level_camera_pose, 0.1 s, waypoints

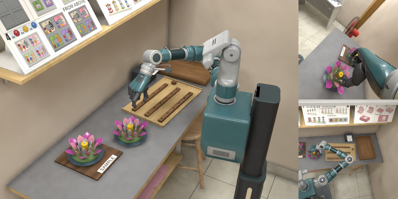R -45 923 1336, -7 99 -8, -55 -11 -83, 40, tips 15 10 116, 15 84 117, 7 44 74, -10 40 66, -22 39 59. Base. Camera 1125, 0 56 83, 100 0 0
R489731584493599492445489417040t500500500i500500500m500500500r500500500l500500500 B500500500

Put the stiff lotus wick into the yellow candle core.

done
